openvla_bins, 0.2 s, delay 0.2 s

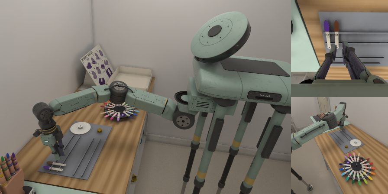R -418 277 1029, 8 87 49, 15 -49 86, 17. Base. Camera 853, 7 -86 -50

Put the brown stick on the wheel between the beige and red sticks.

127 132 130 128 128 128 36 128 128 128
